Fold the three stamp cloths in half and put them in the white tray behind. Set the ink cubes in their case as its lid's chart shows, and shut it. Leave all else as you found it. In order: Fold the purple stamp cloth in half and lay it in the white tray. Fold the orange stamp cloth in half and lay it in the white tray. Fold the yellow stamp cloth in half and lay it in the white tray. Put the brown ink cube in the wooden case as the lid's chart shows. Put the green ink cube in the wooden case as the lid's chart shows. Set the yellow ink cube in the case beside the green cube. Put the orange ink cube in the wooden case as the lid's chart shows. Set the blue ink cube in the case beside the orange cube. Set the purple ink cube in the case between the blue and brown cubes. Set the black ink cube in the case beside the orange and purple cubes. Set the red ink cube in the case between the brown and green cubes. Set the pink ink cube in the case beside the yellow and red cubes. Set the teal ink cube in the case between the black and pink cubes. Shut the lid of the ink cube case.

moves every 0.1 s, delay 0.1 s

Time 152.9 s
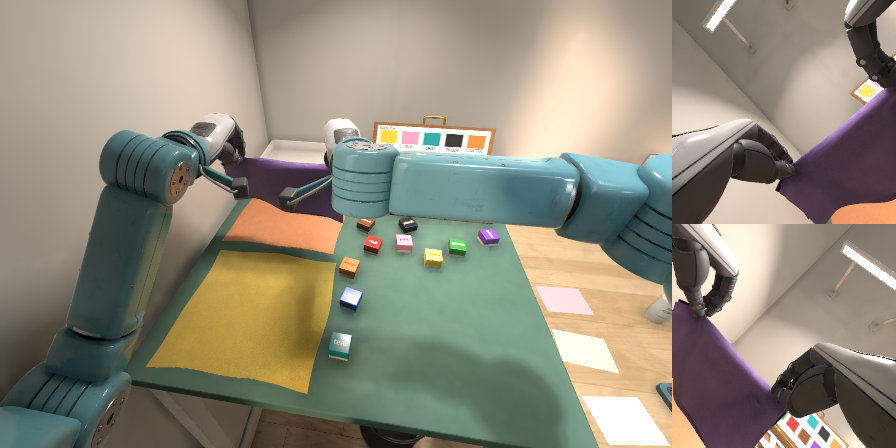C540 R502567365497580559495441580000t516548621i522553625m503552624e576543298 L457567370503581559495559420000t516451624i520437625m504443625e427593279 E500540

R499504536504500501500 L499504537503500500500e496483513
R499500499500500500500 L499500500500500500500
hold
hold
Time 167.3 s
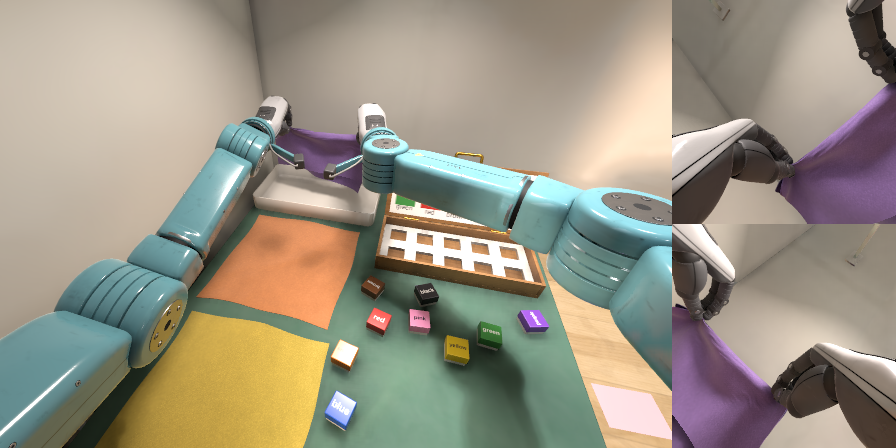C540 R517571403502567574502426567000t516548621i522553625m503552624e568551299 L473571414508567574492574434000t516451624i520437625m504443625e446571294 E500540

R504509514503499500500 L503514503e500497501
R506512518504499500500 L504517504e500495502
R506512518504499500500 L503516504e502495502
R506511517503499500500 L504515503e505495502
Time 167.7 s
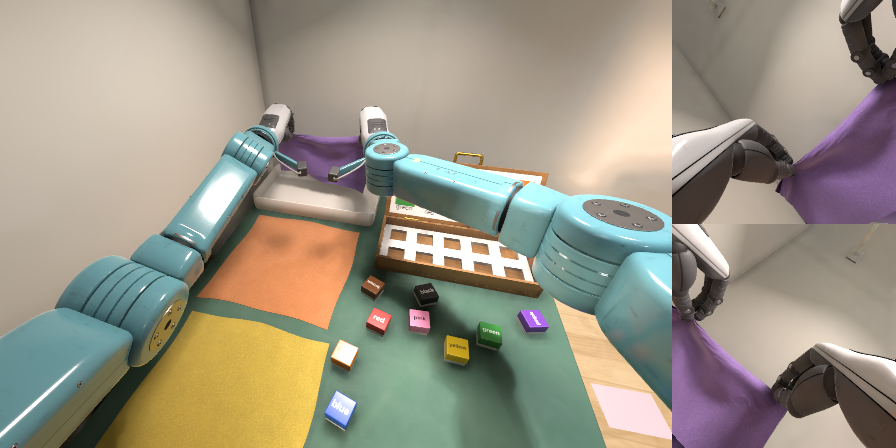C540 R519574408501564577501423564000t516549621i522553625m503552624e563554299 L474576415508567574492574434000t516451624i520437625m504443625e446570295 E500540

R505509513502499500500 L503512503e505495501
R502505506 L501507501
hold
L500500500
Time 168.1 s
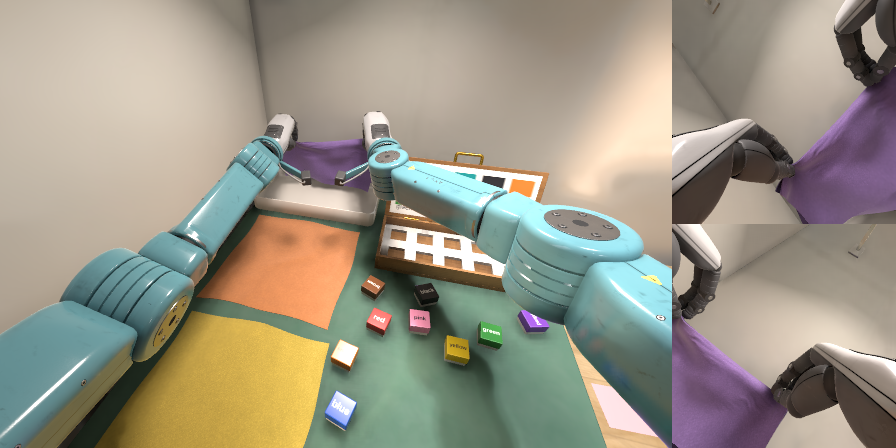C540 R521577413501562579501421562000t516549621i522553625m503552624e557556298 L475581416508567574492574434000t516451624i520437625m504443625e448568295 E500540

hold
hold
hold
hold
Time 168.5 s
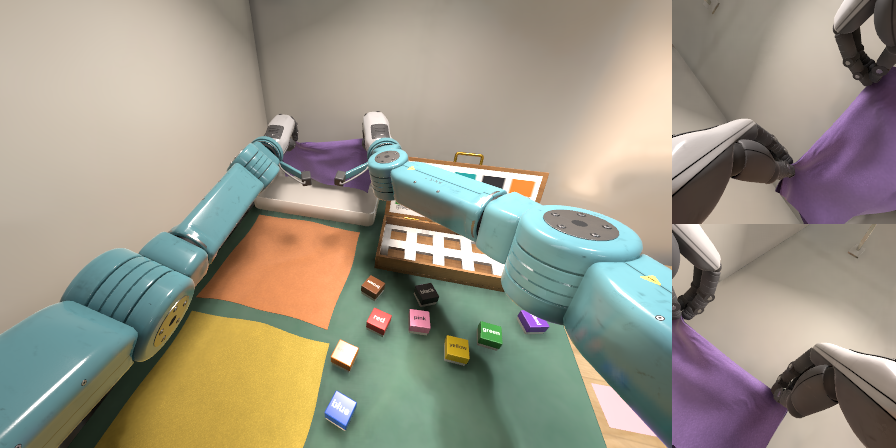C540 R521577413501562579501421562000t516549621i522553625m503552624e557556298 L475581416508567574492574434000t516451624i520437625m504443625e448568295 E500540

hold
hold
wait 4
R500506500 L500505500
R500512500498500500500 L500510500499500500500
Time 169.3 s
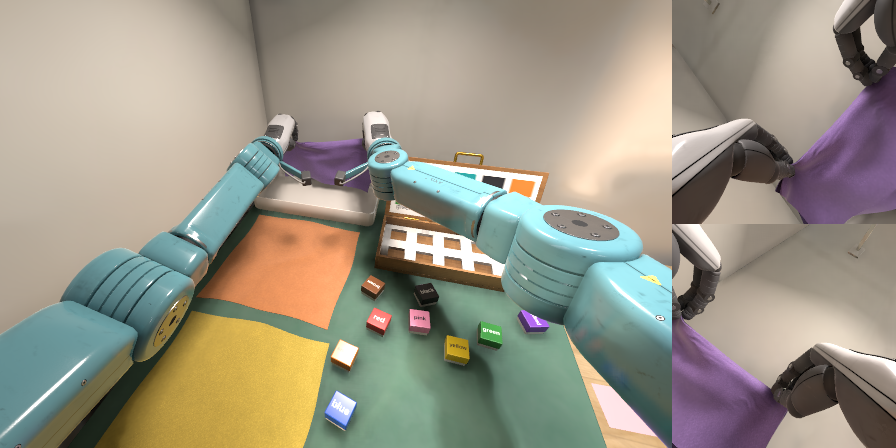C540 R521577413501562579501421562000t516549621i522553625m503552624e557556298 L475581416508567574492574434000t516451624i520437625m504443625e448568295 E500540

R500515499497500500500 L500513499498501500500
R500514499496500500500 L500512499498500500500
R500515499495500500500 L499513499497500500500e499496501
R499514498495500500500 L500512499496500500500e498494502
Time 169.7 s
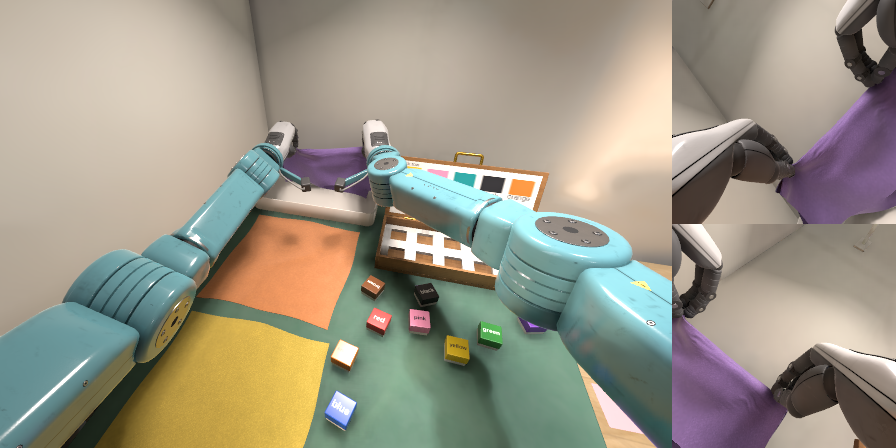C540 R521583413501565576501424565000t516549621i522553625m503552624e555558298 L475585415508568572492573432000t516451624i520437625m504443625e449568295 E500540

R498514496494500500500 L499512499496500500500e498495502
R498515494492500500500 L499513498494500501500
R499515492491500500500 L498512496493500501500
R497514489490500500500 L498512495492500501500
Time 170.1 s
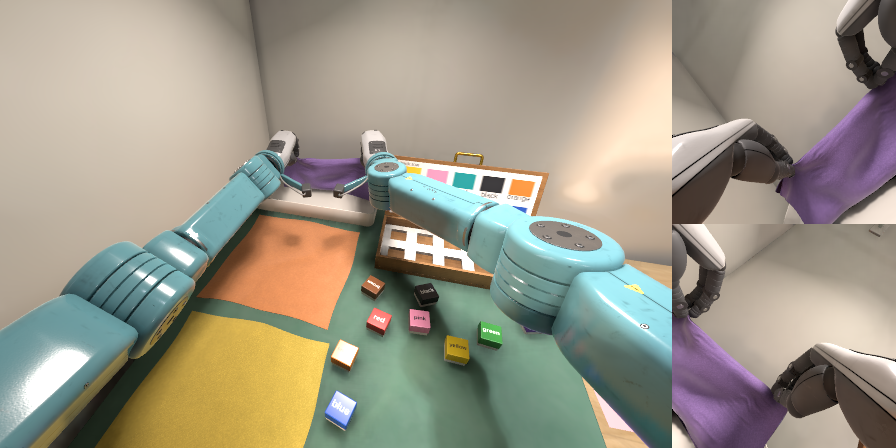C540 R520589411501572570501430572000t516549621i522553625m503552624e554559297 L475591415508573568492568427000t516451624i520437625m504443625e448566296 E500540

R497513488490500500500 L499512494491500501500
R497513487490500500500 L498511494491500501500
R497512487490500500500 L498511493491500501500
R497512486490500500500 L498510492492500501500
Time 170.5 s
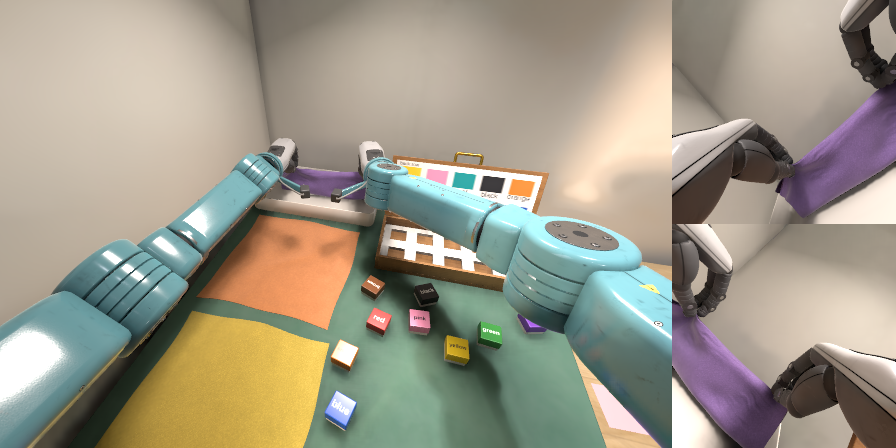C540 R519595406500581559501441581000t516549621i522553625m503552624e559559298 L474596412507581558491559420000t516451624i520437625m504443625e446566296 E500540

R496511485491501500500 L498510491492500501500
R497510485491501500500 L497510490492500501500
R496509484491501500500e506496501 L497509490492500501500
R496508484492501500500 L497508490493500501500
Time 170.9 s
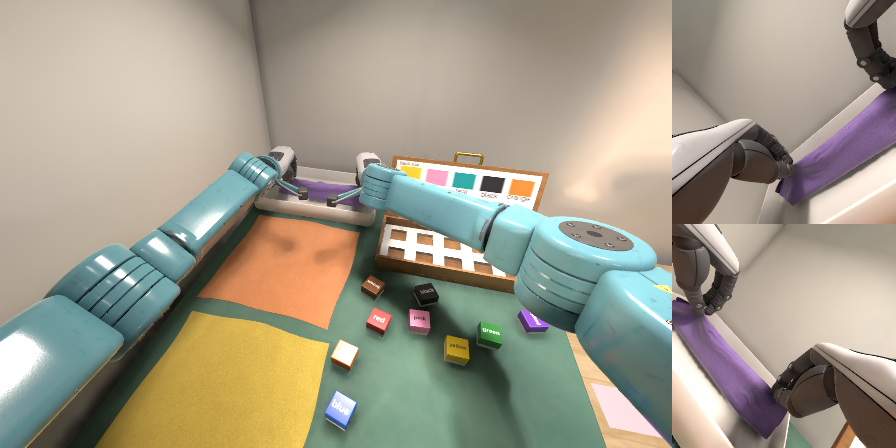C540 R518601399501588548502452588000t516549621i522553625m503552624e562559298 L473601408506587548490549413000t516451624i520437625m504443625e443568295 E500540

R497505490495501500500 L498504493495500500500
R499502497 L499501498
hold
R500500500 L500500500
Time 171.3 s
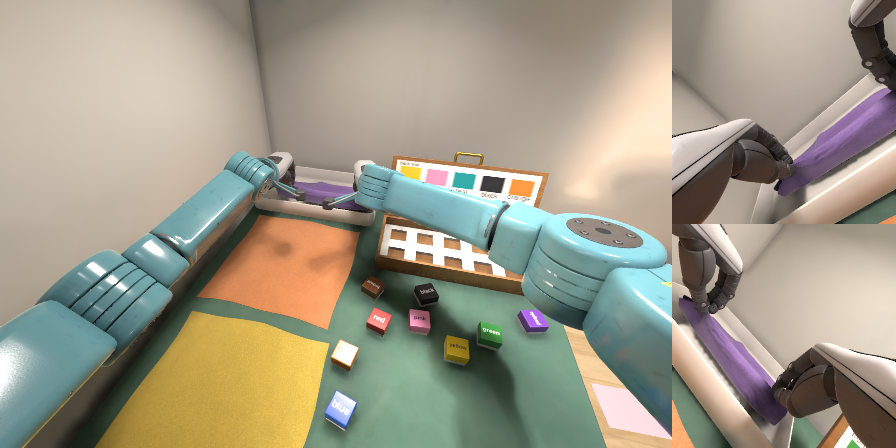C540 R516603395501591541503459591000t516549621i522553625m503552624e563558298 L472603405505591542490542410000t516451624i520437625m504443625e441569295 E500540

hold
hold
R499501497498500500500 L500501498498500500500
R499502494496500500500 L499502495496500501500
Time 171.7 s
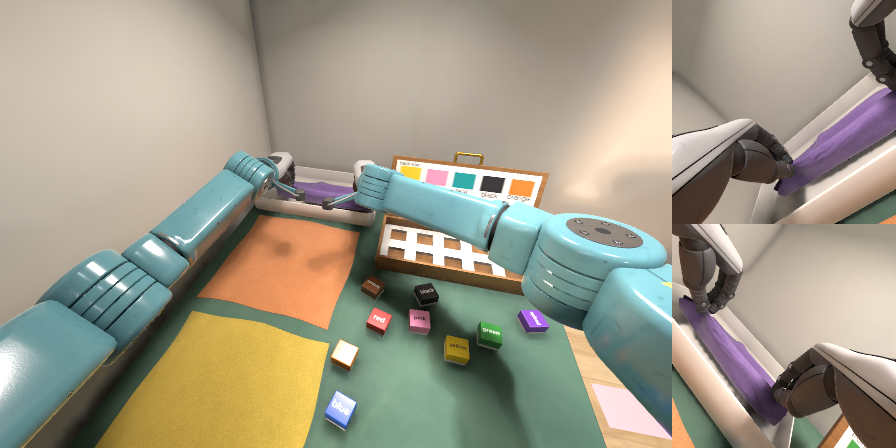C540 R516603395501591541503459591000t516549621i522553625m503552624e563558298 L472603405505591542490542410000t516451624i520437625m504443625e441569295 E500540

R498502492495500500500 L498502493496500501500
R498502493496500500500 L498503493496500501500
R498502495497500500500 L498502496497500500500
R500501498
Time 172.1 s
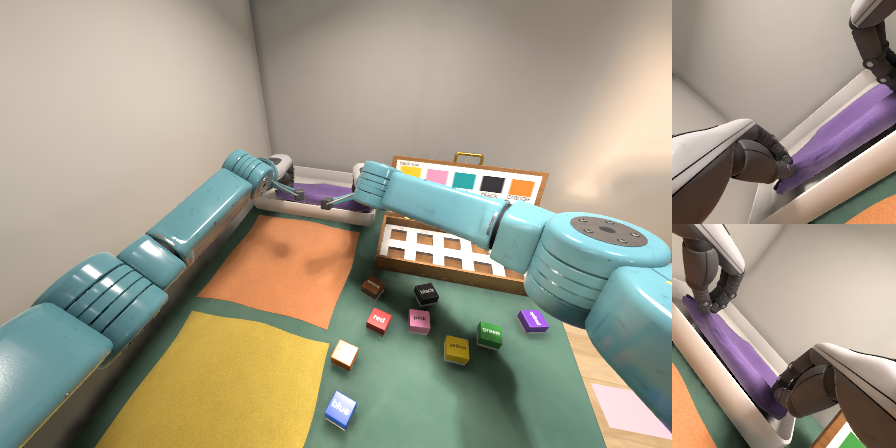C540 R516604392501594535503465594000t516549621i522553625m503552624e564558298 L472604402504593537489537408000t516451624i520437625m504443625e439570295 E500540

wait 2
Rt503518490i497481491m501493496 Lt503474486i500518493m501509496
Rt501505497i498491496m501500499 Lt501489494i500511496m500503498
R500499501t500487503i499505500m501510501 L500499501t500511500i501501499m500494500
Rt499478504i500512500m500514501 Lt500517500i501496500m500490500
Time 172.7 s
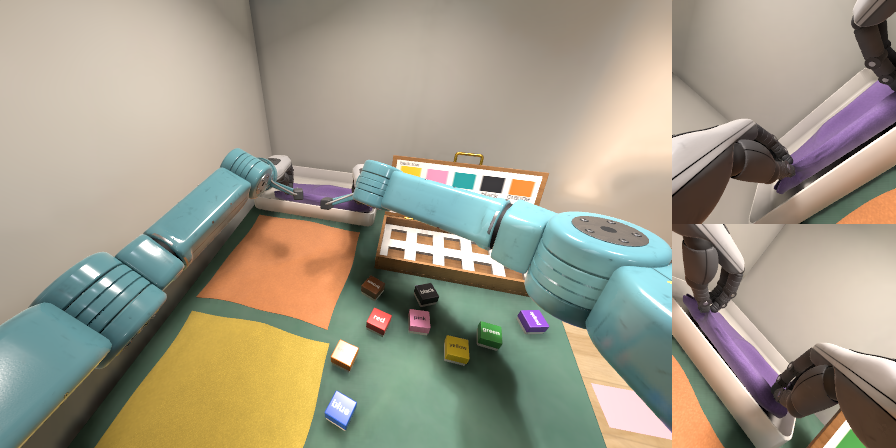C540 R516604391501594534503466594000t516549620i522554625m504552624e564558298 L471604402504593536489536407000t516451624i521437625m504443625e439570295 E500540

Rt499477504i500512500m500514501 Lt499523501i501494501m500490501
Rt499487502m500507501 Lt499516501i500495501m500495501
Rt500496500i499504500 Lt499508500
Ri499501500 Lt500501500
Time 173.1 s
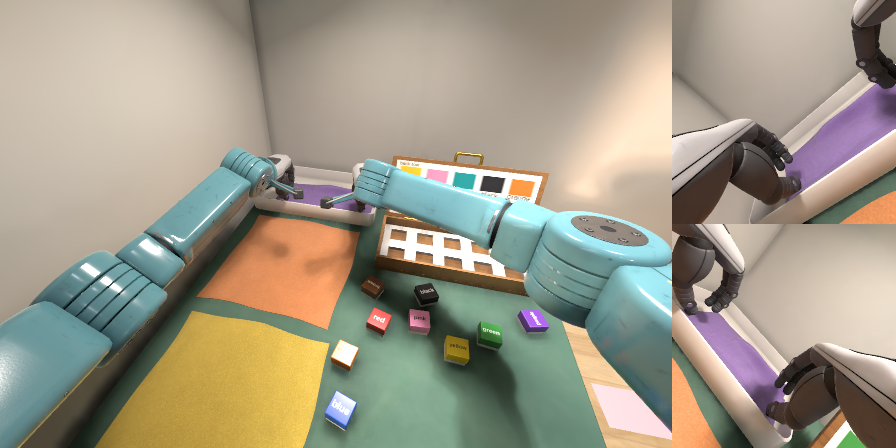C540 R516604391501594534503466594025t515527624i522566625m504567625e564558298 L471604402504593536489536407024t515472624i521433625m504433625e439570295 E500540

hold
L500500500
R500499500
R500499501 L501499501
hold
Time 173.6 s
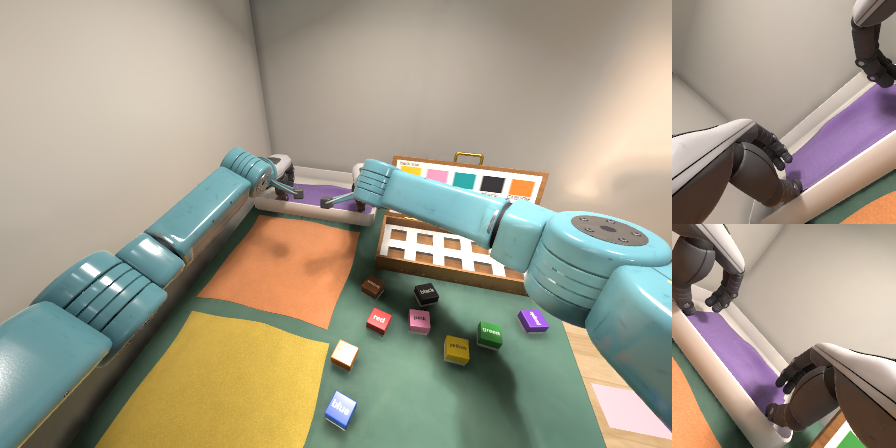C540 R516604391501594534503466594026t516527624i521567625m504567626e564558298 L471604402504593535489536407025t515473624i521433625m504433626e439570295 E500540

R500499501 L500499501
R500496500501500500500t500497500i500503500m500503499 L499497500501500500500t500503500i500497500m500497499
R499490499503500500500m500503499 L500490499503500500500
R499485498505500500500m500502500 L500485499504500500500i500498500
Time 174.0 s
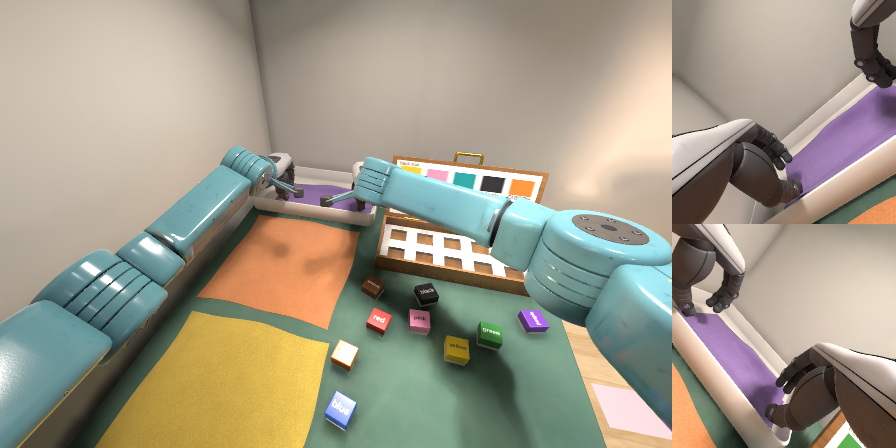C540 R516603392501594535503465594028t515525624i521568625m504569625e564557298 L471603402504593537489537408028t515474624i521431625m504432625e440569295 E500540

R499481498506500500500 L501480499505500499500m500499500
R500479498506500500500 L500479499506500499500
R499478498507500500500e509491501 L500478498506500499500
R499479498507500500500 L501479498506500500500e490500499
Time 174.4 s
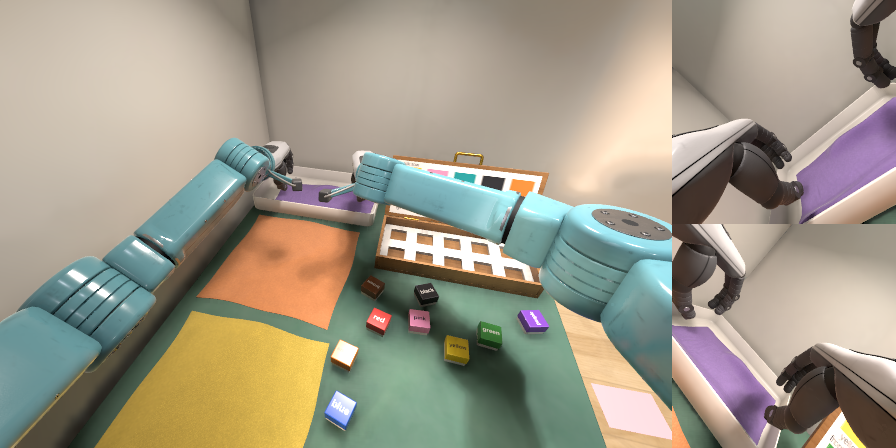C540 R515594391501590543503457590031t515524624i521570625m504570625e567556298 L472594402505590544490544411031t515476624i521430625m504430625e436571294 E500540

R498481498506500500500 L500481499505500500500
R499485499504500500500 L500485500504500499500
hold
hold
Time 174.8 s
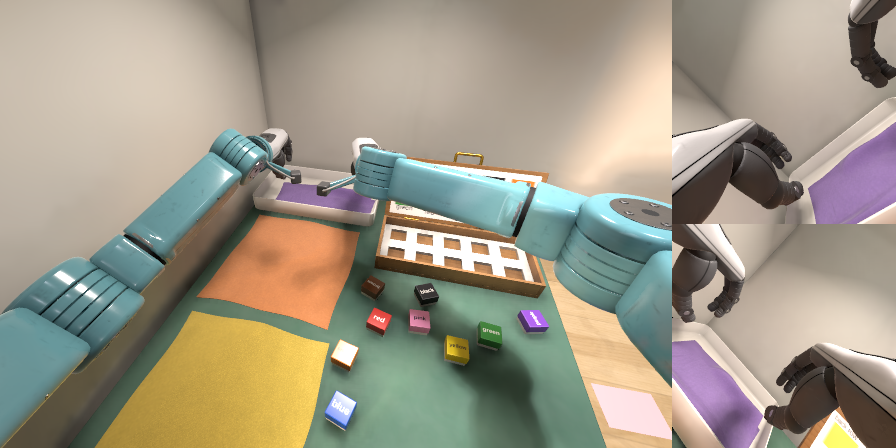C540 R515587391501587550503450587031t515524624i521570625m504570625e570553298 L472587402506587550490550414031t515476624i521430625m504430625e433571294 E500540

L500500500
R500500499
hold
R500500500
hold
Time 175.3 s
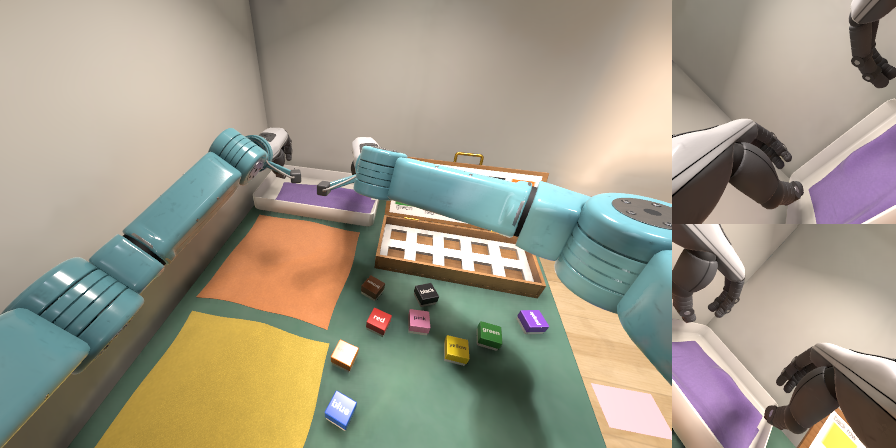C540 R515587391501587550503450587031t515524624i521570625m504570625e570553298 L472587402506587550490550414031t515476624i521430625m504430625e433571294 E500540

Le508507498
Le514511497
L501501500e517512496
Le517510496
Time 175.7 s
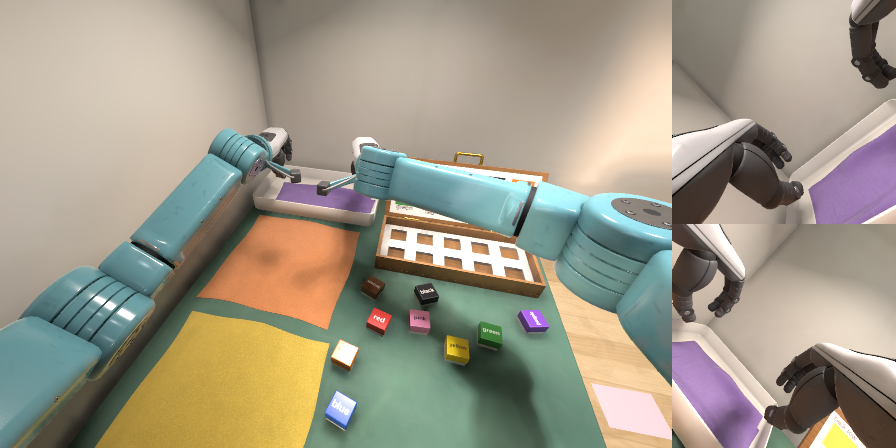C540 R515587391501587550503450587031t515524624i521570625m504570625e570553298 L472587402506587550490550414031t515476624i521430625m504430625e435573293 E500540

Le518509496
Le518508496
hold
hold
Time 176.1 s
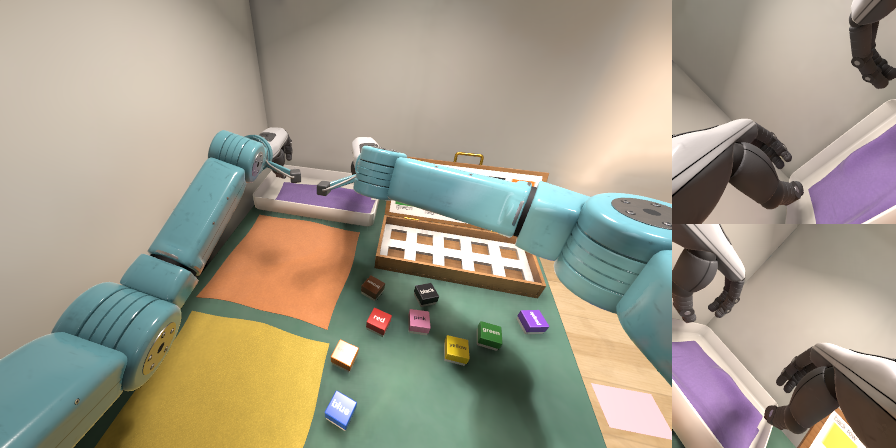C540 R514587391501587550503450587031t515524624i521570625m504570625e570553298 L472587402506587550490550414031t515476624i521430625m504430625e443577291 E500540

L500500500
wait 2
Rt501500501i500502500
Rt520509500i501512501m500508502
Rt543529490i503543494m500526505
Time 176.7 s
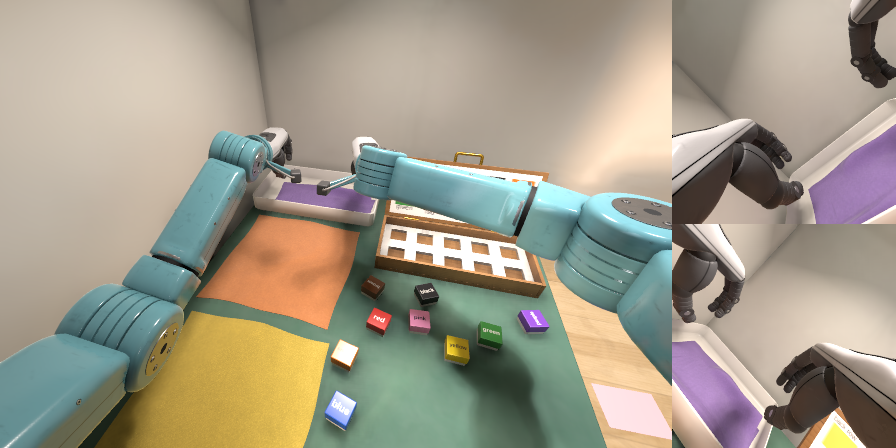C540 R515587391501587550503450587032t517524625i521571625m504570625e570553298 L472587402506587550490550414031t515476624i521430625m504430625e443577291 E500540

Rt549548473i504557484m500557495
Rt529559459i504552475m500568479
Rt496556458i503531478m500547478
Rt486535473i502515487m500521485
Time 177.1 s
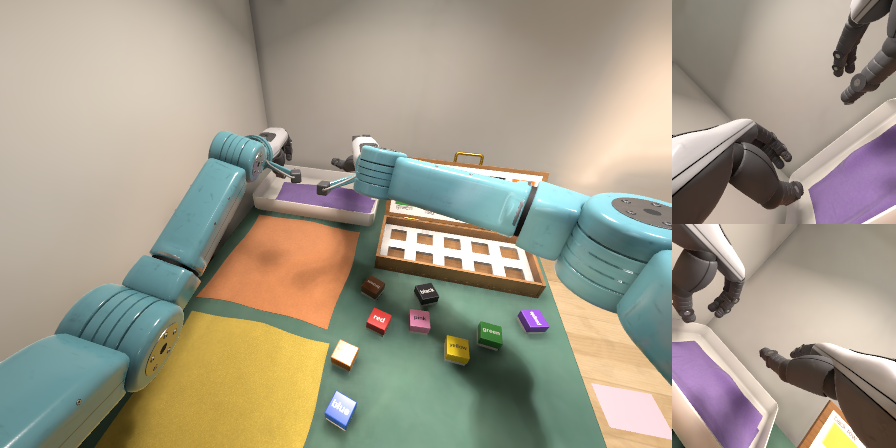C540 R515587391501587550503450587041t571579593i525633607m504637617e570553298 L472587402506587550490550414031t515476624i521430625m504430625e443577291 E500540

Rt490514489i501503498m500509491
Rt497500502i501494506m500491507
Rt496490512i502486513m501443520
Rt488484517i502479516m501400494
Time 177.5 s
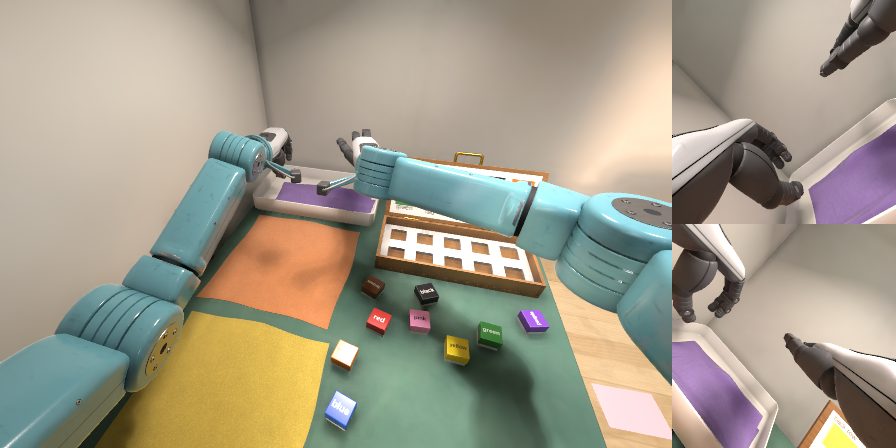C540 R515587391501587550503450587026t558602575i527639602m504647608e570553298 L472587402506587550490550414031t515476624i521430625m504430625e443577291 E500540

Rt479482514i502481512m501410451
Rt480486508i501486508m498453439
Rt487490504i500491504
Rt496496501i499493503m501500488
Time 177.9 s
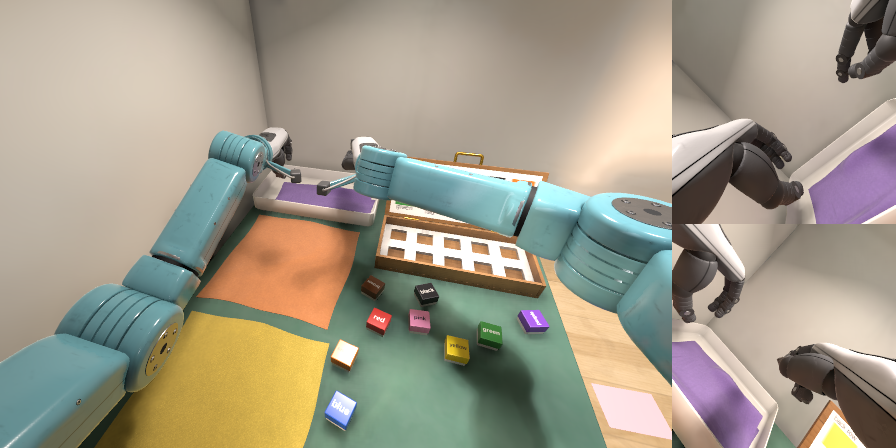C540 R515587391501587550503450587000t535582594i529615619m505540570e570553298 L472587402506587550490550414031t515476624i521430625m504430625e443577291 E500540

Rt499497501m501500497
R501503502499500500500t500499500
R506512506495501500500m500500499
R509520510491502500500
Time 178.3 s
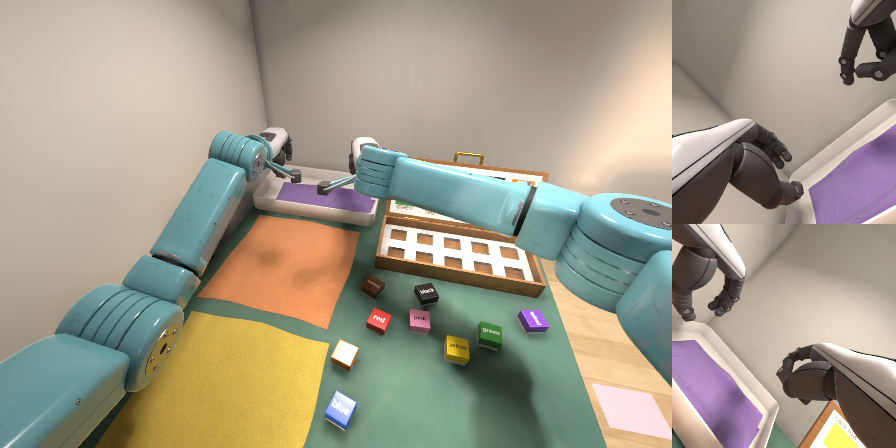C540 R515588391501587549503451587000t533579595i528610621m506540564e570553298 L472587402506587550490550414031t515476624i521430625m504430625e443577291 E500540

R510523511490503500500
R508523509490503500500
R507522508491502500500
R505522507493502501500
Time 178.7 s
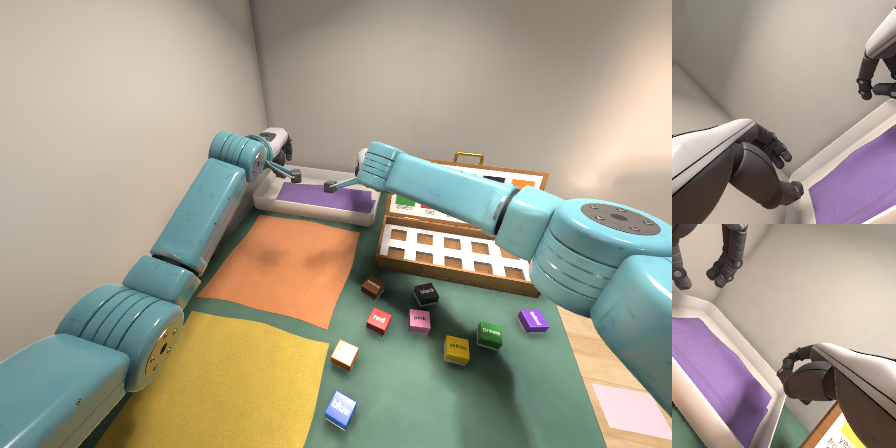C540 R519598395503594535506465593000t533579595i528610621m505540564e564554298 L472587402506587550490550414031t515476624i521430625m504430625e443577291 E500540

R503521505495502501500
R502520504495501500500
R501520504495501500500
R501519503496501500500
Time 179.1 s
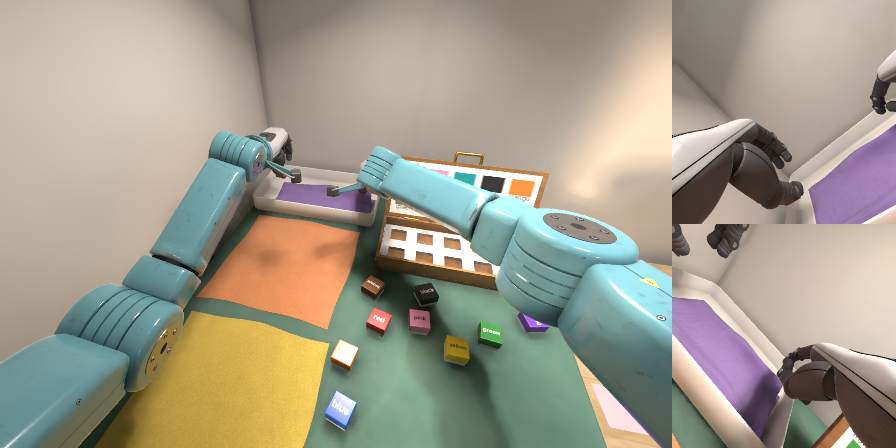C540 R520607397503596527508473596000t533579595i528610621m505540564e556557298 L472587402506587550490550414031t515476624i521430625m504430625e443577291 E500540

R500518502497500500500
R501515501498500500500
R500509500e478500494
R500503500e488499497
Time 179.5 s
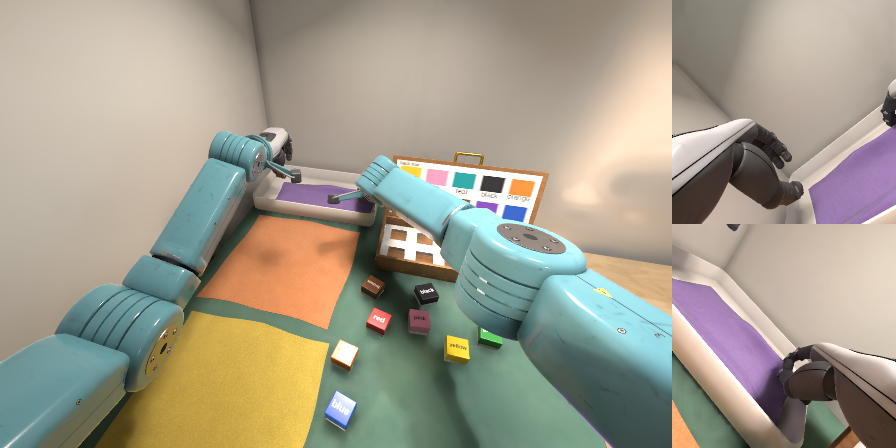C540 R521614397502597522509477597000t533579595i528610621m505540564e544559296 L472587402506587550490550414031t515476624i521430625m504430625e443577291 E500540

hold
hold
hold
R500494501e509498503
R499487501e518496504
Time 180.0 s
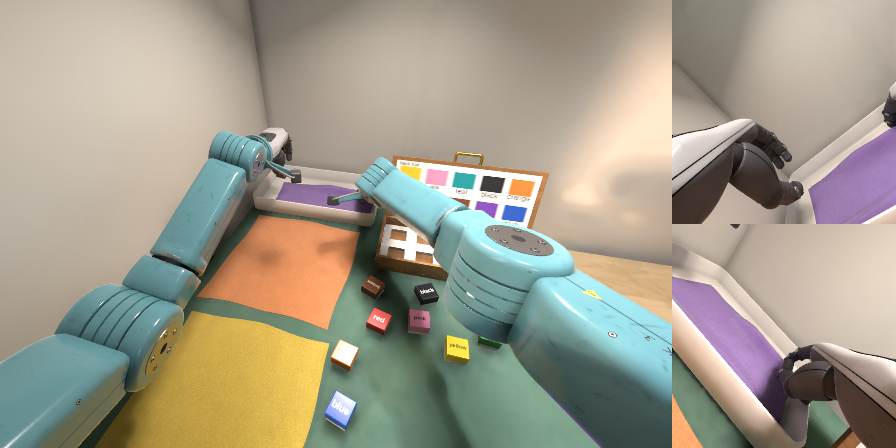C540 R520614397503597523509477597000t533579595i528610621m505540564e541558295 L472587402506587550490550414031t515476624i521430625m504430625e443577291 E500540

R499482500501501500500e520494506
R498479500
R497477499502500501500
R495476498502499501500
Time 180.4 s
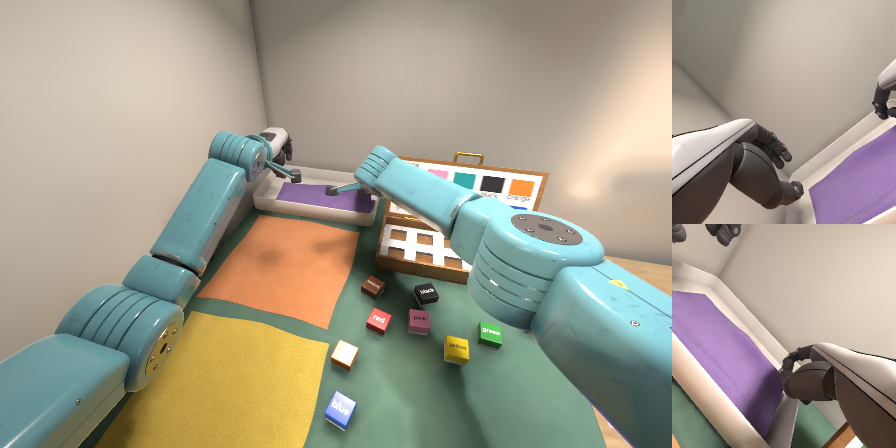C540 R520607397503597524510476597000t533579595i528610621m505540564e548556297 L472587402506587550490550414031t515476624i521430625m504430625e443577291 E500540

R492473495504499500500
R487470491506499499500
R484467487508498499500
R484467487509497499500e518486502
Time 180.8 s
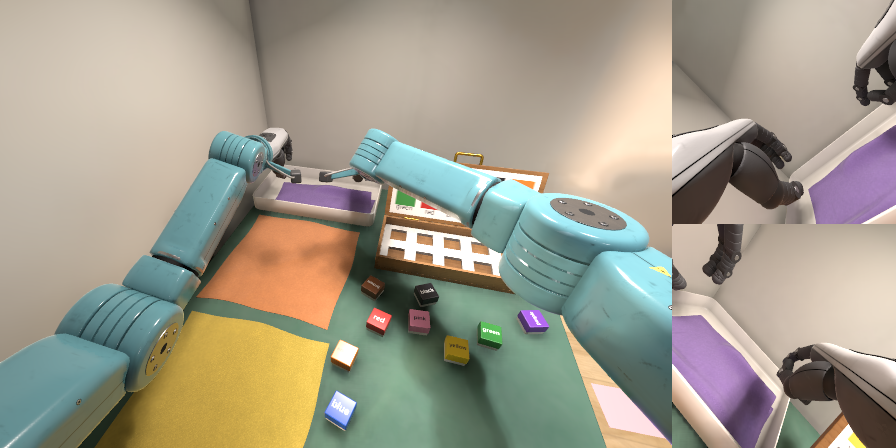C540 R516596395503596530509470595000t533579595i528610621m505540564e557552299 L472587402506587550490550414031t515476624i521430625m504430625e443577291 E500540

R490479491
R496492497
R499500500500500500500
hold
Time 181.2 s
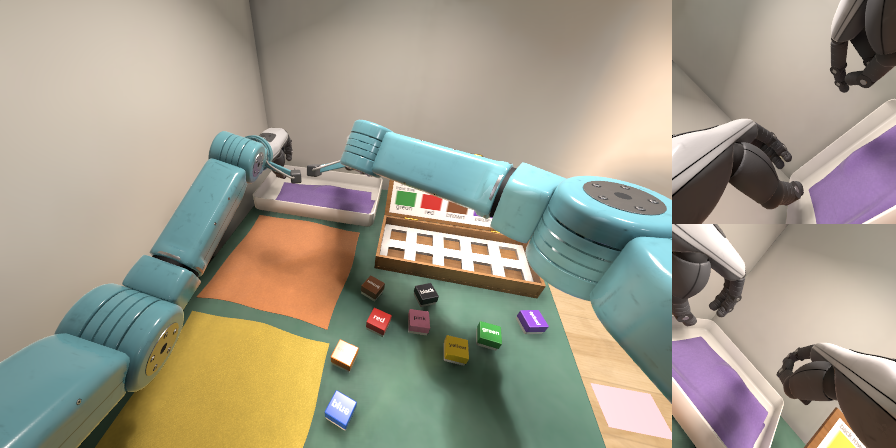C540 R512587392503593537506463593000t533579595i528610621m505540564e561549299 L472587402506587550490550414031t515476624i521430625m504430625e443577291 E500540

hold
hold
Rt499493507i499500500m500499504
Rt497473523i497499502m500500523
Rt491439531i494497502m499526552
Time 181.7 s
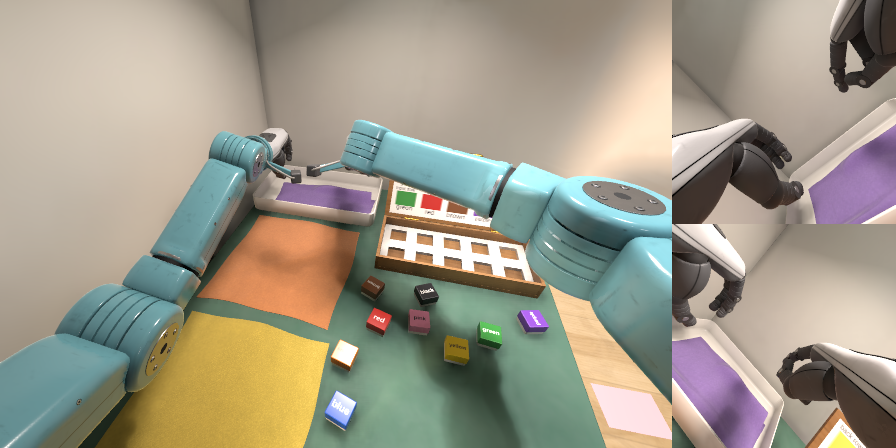C540 R512587392503593538506462592000t533577596i528610621m505540565e561549299 L472587402506587550490550414031t515476624i521430625m504430625e443577291 E500540

Rt486429522i494496502m499559554
Rt486438506m499557534
Rt490463497m500537509
Rt495482496m500519500
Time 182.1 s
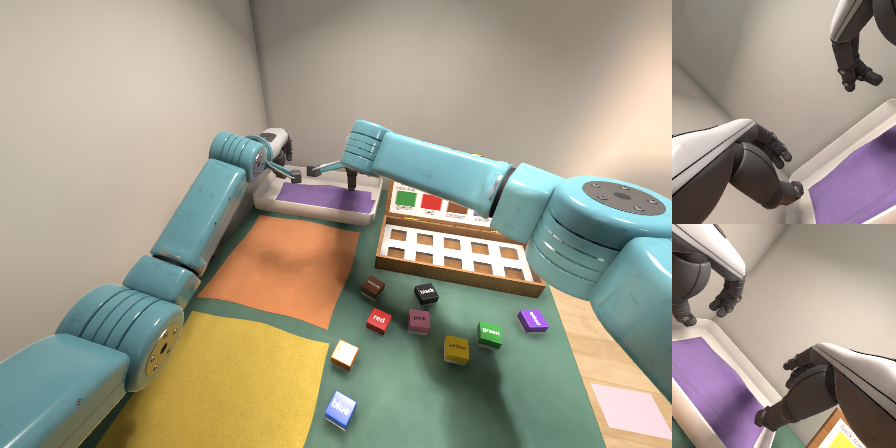C540 R512587392503593538506462592075t520506627i522604625m504587625e561549299 L472587402506587550490550414031t515476624i521430625m504430625e443577291 E500540

Rm500511500
hold
B493502500
B480505500
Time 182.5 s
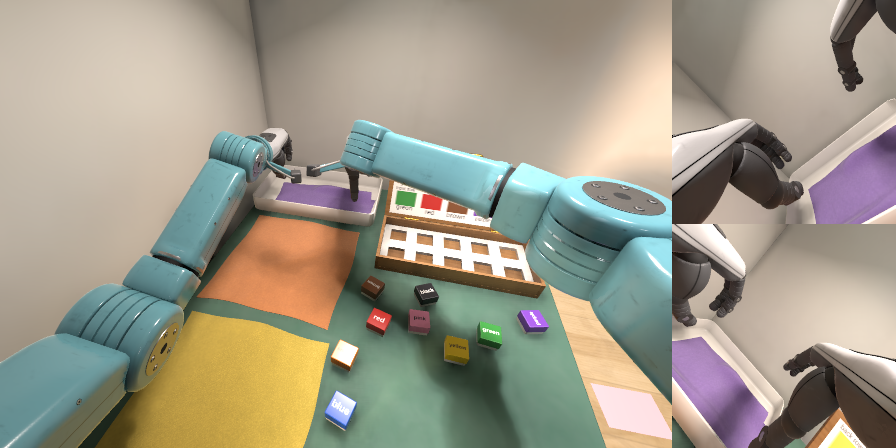C540 R512587392503593538506462592096t515488623i521604625m504606626e561549299 L472587402506587550490550414031t515476624i521430625m504430625e443577291 E500540

B465509500
B455511500
B451512500
B455512500
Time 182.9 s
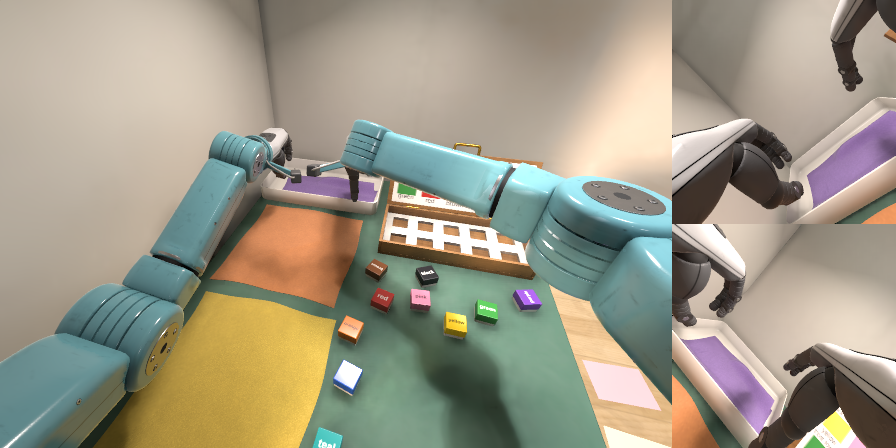C540 R512587392503593537506463593096t515488623i521604625m504606626e561549296 L472587402506587550490550414031t515476624i521430625m504430625e443577288 E500540

B465509500
B480505500
R501502502
hold
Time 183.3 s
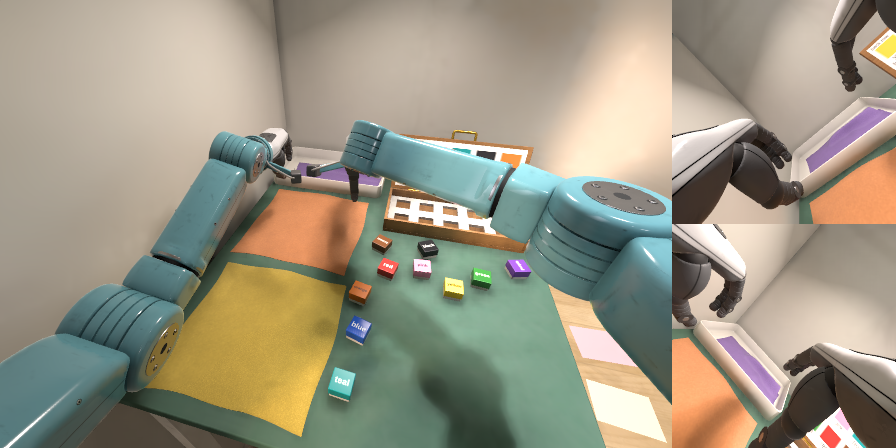C540 R512586392503593538506462592096t515488623i521604625m504606626e562549300 L472587402506586550490550414031t515476624i521430625m504430625e444578292 E500540

hold
hold
hold
hold
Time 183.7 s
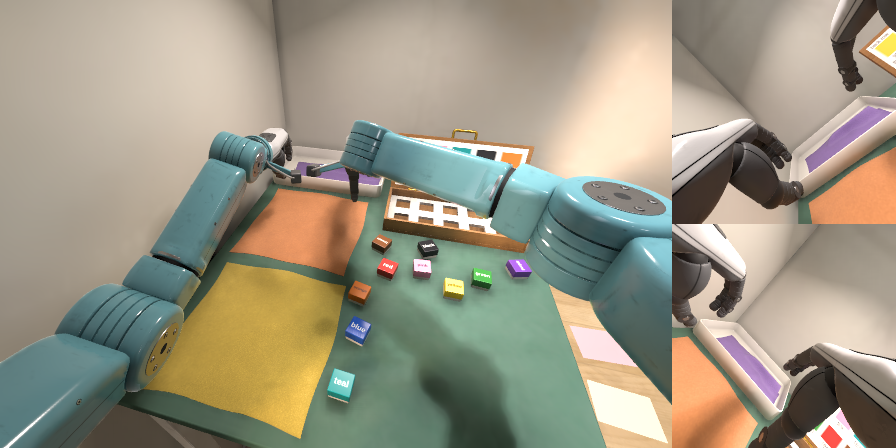C540 R512587392503593538506462592096t515488623i521604625m504606626e561549299 L472587402506587550490550414031t515476624i521430625m504430625e443577291 E500540

hold
hold
hold
hold
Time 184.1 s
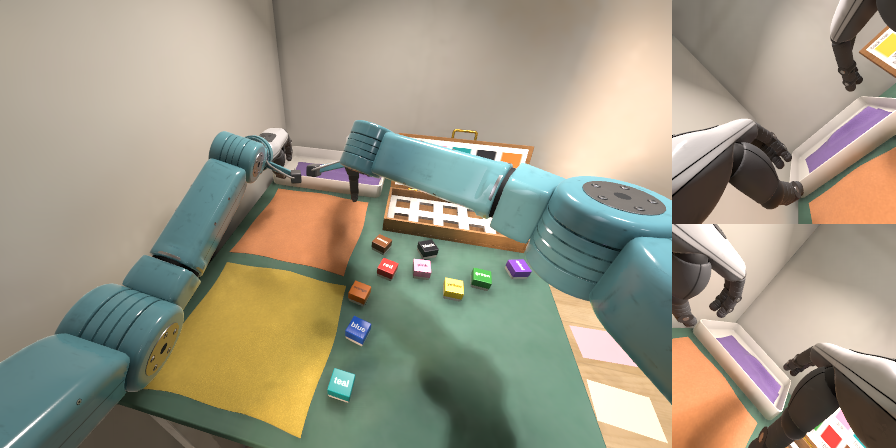C540 R512587392503593538506462592096t515488623i521604625m504606626e561549299 L472587402506587550490550414031t515476624i521430625m504430625e443577291 E500540

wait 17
R499505497498501500500t500508502i500497501m500497500 L498505498497500500500t500504500i500497500m500497500
R498510494495501501500t500514502i500492501m500492500 L496510495494501501500t500509500i500491500m500491500
R497514492494501501500t500516501i500489500m500489500 L494513494491502502500t500510500i500490500m500490500
R497515492493501501500t500512500m500489500 L494515494490502502500
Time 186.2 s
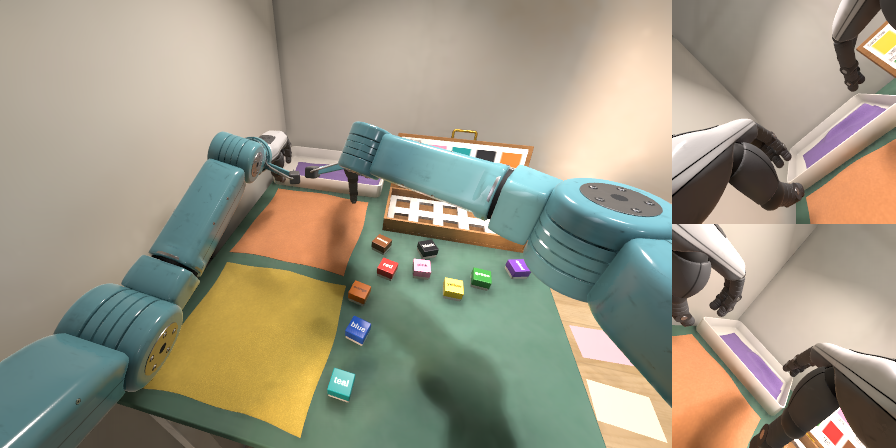C540 R512589391502594534507465594092t515495625i521600626m504603626e561549299 L471589401506589546490546412038t515479624i521427625m504427625e443577291 E500540

R497517490492502501500t500509500i500496498m500489500 L494516493489501501500
R497518490492502501500t500505500i500494499m500488500 L493517493489501501500
R497519490492502500500t500506500i500489500m500488500 L492518492489502502500
R497519489491502500500i500495500m500495500 L492519492488502502500
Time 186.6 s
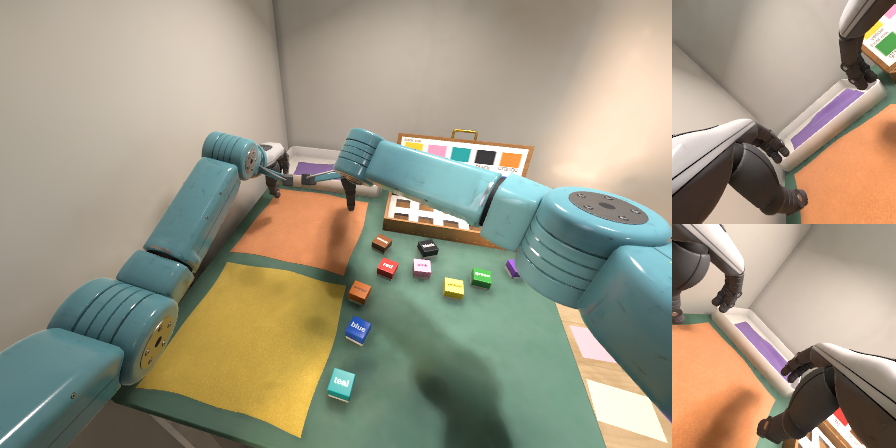C540 R510596386502597524510476597066t515509625i521590625m504588626e559552299 L468596397505595532487532406051t515486624i521420625m504420625e442575292 E500540

R496519489491502501500i500495500m500496500 L493518492488501502500
R497518490492502501500t500503500 L494517493488501502500
R497518490492502501500t500513499i500490500m500494499 L494517493489502502500
R497517491493502501500t500502500i500498500m500498500 L494516493490502501500
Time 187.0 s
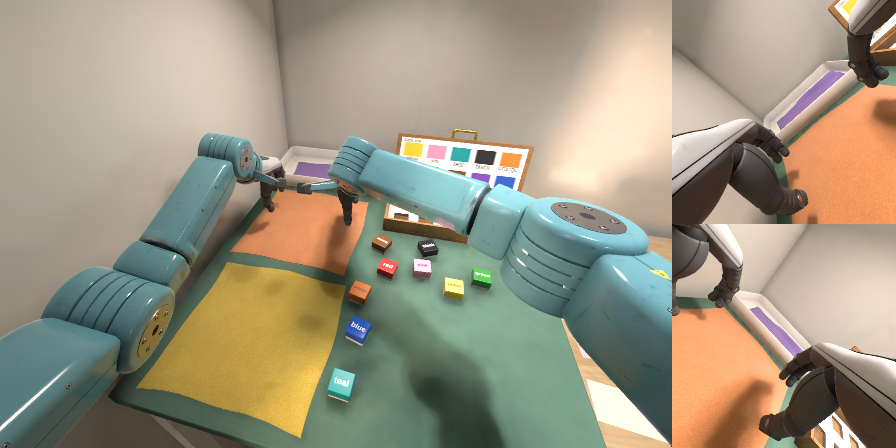C540 R509604382501599512513488598054t515513625i521582625m504581626e556554298 L465604393502599515484515402052t515486624i521420625m504420625e442572294 E500540

R497515492494502501500t500497500i500501500m500501500 L494515494491501501500
R498512493495501501500 L495512496492501501500
R499507496496500500500 L497507497
hold
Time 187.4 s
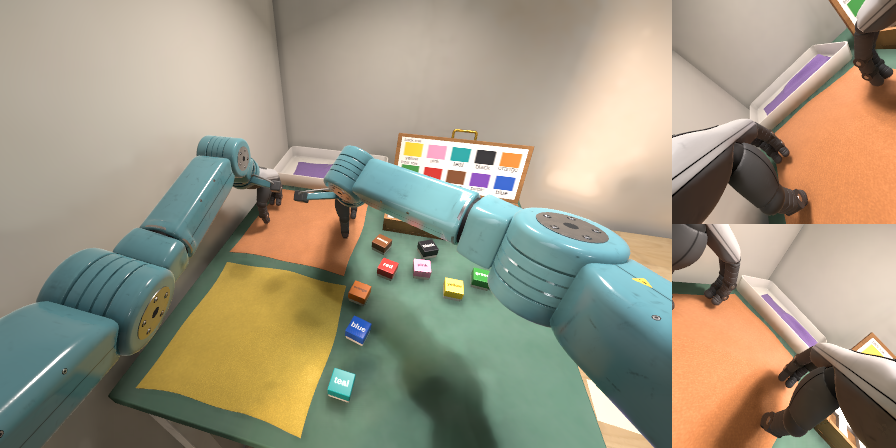C540 R508611378500600502515498599050t515514625i521580625m504580625e554557298 L463611390501600501482501402052t515486624i521420625m504420625e443567296 E500540

R499499500500500500500
hold
R501500500
hold
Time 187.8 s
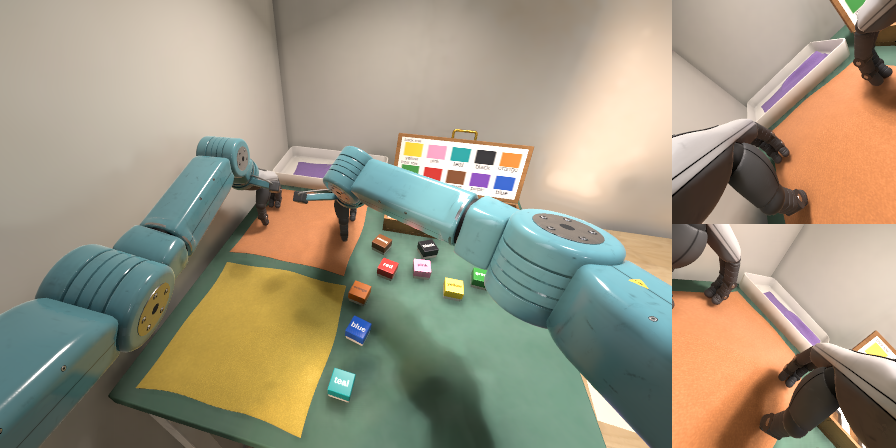C540 R507611377500600501515499599052t515513625i521580625m504580625e553557298 L462611390500600500481500402052t515486624i521420625m504420625e443567296 E500540

hold
R500502500 L501502500
R500503500 L501504500
R500504500 L500505500
